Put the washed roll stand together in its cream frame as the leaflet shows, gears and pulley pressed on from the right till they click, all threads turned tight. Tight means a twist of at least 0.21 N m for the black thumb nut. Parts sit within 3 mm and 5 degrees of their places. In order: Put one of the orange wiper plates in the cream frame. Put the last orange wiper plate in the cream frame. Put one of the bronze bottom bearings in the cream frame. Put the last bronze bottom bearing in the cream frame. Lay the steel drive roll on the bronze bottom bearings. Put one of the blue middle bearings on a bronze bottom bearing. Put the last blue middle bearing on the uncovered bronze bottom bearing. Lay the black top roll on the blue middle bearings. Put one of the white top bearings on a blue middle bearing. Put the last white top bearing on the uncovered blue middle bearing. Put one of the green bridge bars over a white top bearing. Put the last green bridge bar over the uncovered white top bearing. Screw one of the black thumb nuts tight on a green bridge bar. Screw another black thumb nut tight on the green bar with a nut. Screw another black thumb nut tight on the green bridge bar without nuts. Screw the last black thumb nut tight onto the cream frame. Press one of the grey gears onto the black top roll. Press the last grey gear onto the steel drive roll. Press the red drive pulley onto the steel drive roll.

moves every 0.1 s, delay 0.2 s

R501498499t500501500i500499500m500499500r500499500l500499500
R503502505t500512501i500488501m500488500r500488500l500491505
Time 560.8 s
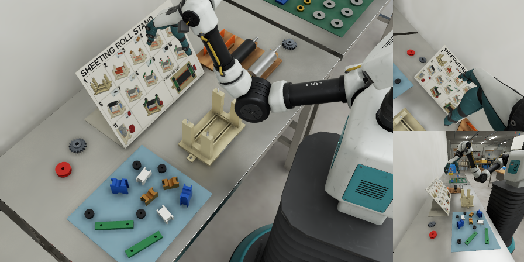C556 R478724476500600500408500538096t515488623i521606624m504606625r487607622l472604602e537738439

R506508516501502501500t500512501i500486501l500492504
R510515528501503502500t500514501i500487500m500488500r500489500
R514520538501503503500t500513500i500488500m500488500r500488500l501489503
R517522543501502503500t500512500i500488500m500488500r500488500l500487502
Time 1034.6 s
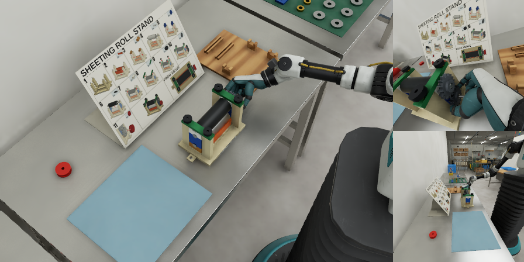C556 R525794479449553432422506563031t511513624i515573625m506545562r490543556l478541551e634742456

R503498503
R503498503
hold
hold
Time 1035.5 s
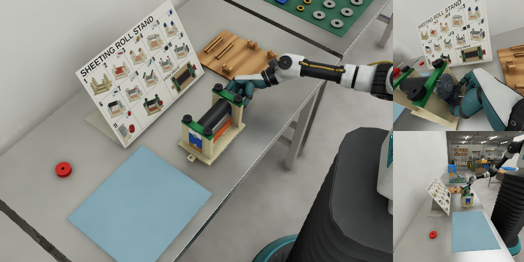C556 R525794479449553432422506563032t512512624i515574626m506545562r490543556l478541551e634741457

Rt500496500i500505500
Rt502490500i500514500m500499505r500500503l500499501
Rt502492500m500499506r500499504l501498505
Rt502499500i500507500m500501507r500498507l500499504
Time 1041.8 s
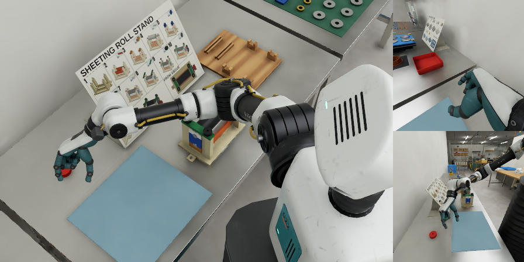C556 R413770399495588452400494500040t515509624i515585626m506544574r490540567l478539560e521727427

R490506513521495503500
R490506512520495503500
R490507512520495503500
R490507512520494503500
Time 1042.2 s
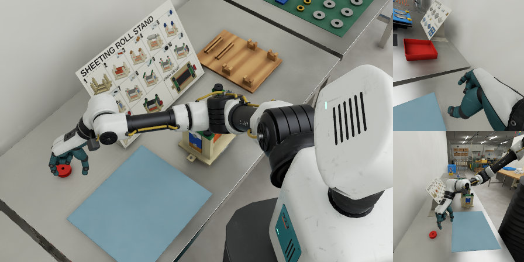C556 R408774405494597479401492490041t515508624i515585626m506544575r490540567l478539560e516732419

R490507513521495503500
R490507512520495502500
R491507512520495502500
R490507512520494503500
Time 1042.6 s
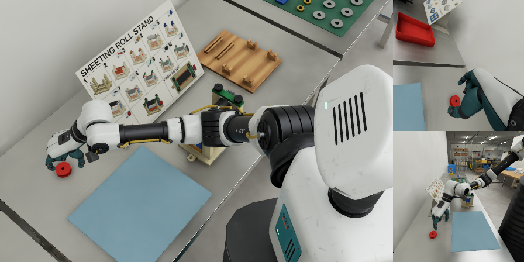C556 R404778412490599506402492480041t515508625i515585626m506544575r490540567l478539560e512736411

R490507512521494503500
R490508512521495503500
R491509513520495503500
R491509513520495503500
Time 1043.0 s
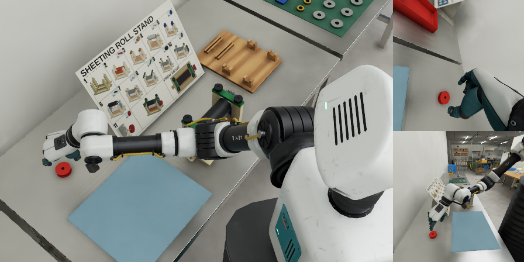C556 R399781418485594532404495471041t515508625i515585626m506544575r490540567l478539560e508740404

R492510512519495503500
R494515508514496502500
R497517505510497502500
R499512502
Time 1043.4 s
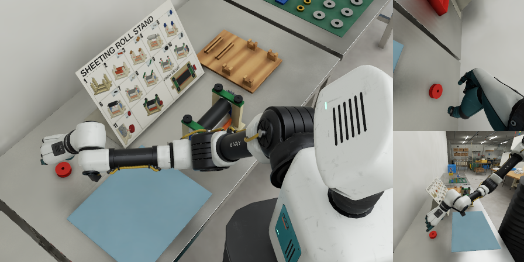C556 R395786424479583552407499464041t515508624i515585626m506544575r490540567l478539560e506742397

hold
hold
R501498499500500500500
hold
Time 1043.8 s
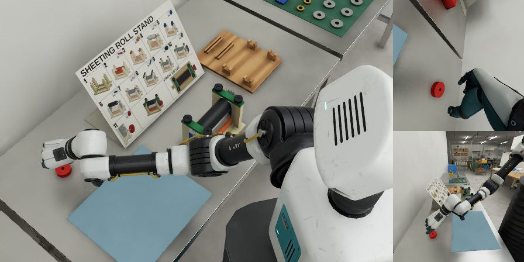C556 R395789424477580556407500462041t515508624i515585626m506544575r490540567l478539560e505742395

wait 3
R501497500
hold
R501497501
hold
hold
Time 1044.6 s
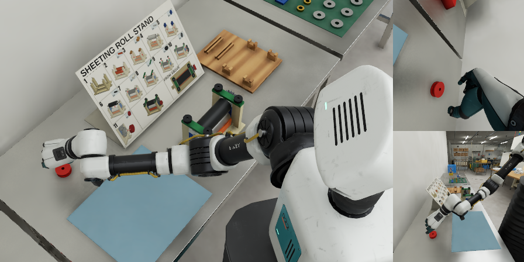C556 R394789425477580556407500462041t515508625i515585626m506544575r490540567l478539560e505742396

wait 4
R499510496
R497522494
R498531494
R499531497
